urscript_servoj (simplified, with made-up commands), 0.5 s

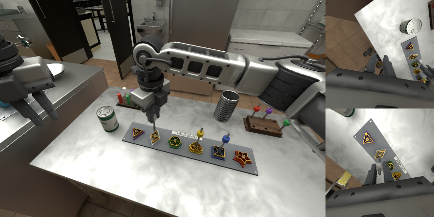R joints 87 5 -83 85 -94 97 -153, 420 50 135, 0 0 -100, 79 -61 0, 18. L joints 131 73 -109 127 111 -99 90, 315 285 233, 0 0 -100, 59 -81 0, 20. Torso joints 255. Base. Head 3 43. Camera 123 4 451, 73 4 -68, 5 -100 0
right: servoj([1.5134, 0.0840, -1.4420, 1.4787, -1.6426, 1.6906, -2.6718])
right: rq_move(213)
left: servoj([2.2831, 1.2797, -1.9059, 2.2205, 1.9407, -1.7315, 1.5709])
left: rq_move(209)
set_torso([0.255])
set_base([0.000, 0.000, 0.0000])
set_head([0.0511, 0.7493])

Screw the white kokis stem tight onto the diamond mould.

right: servoj([1.5010, 0.0868, -1.4554, 1.4837, -1.6551, 1.6746, -2.7615])
right: rq_move(254)
set_base([0.000, 0.000, 0.0001])
